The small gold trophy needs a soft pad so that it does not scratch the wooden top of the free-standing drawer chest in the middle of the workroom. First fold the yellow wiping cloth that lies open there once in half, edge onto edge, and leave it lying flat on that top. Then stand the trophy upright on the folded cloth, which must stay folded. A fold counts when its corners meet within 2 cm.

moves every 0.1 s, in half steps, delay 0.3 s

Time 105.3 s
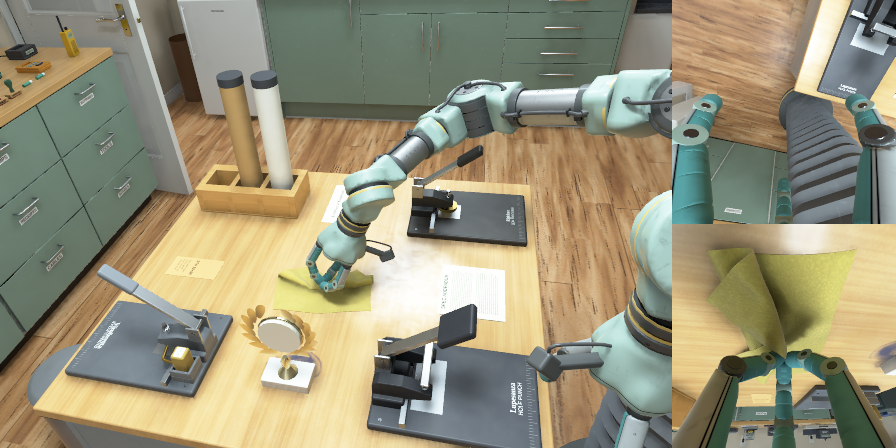C539 R477685435457590501447476418000t500492644i506506644m496502643e557617478 L558625318500600500447500585142t500582647i571459647m429459647e608566268

hold
hold
R500496502
R496496504i492493495
R496496502t500503499i495495497m503499499
R496496498t500496501i503500500m495503502
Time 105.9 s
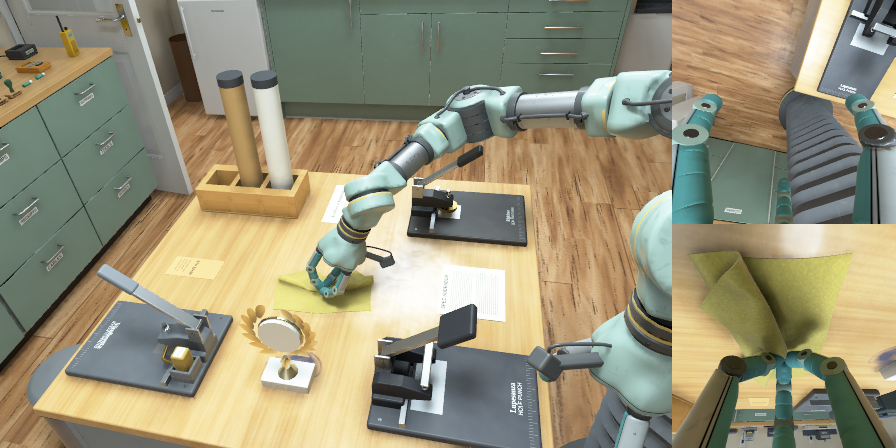C539 R477686435457590501447476418000t500492644i506506644m496502643e557618478 L558625318500600500447500585142t500582647i571459647m429459647e608566268

R498494496t500490502i509503502m489506504
R498494498500498500500t500492502i508503502m491506504
R500492500494488495500t500491501i509505502m490506502
R502490502489476493500t500496501i505503501m495503501
R503486506483466490500t500493500i506504500m493504500
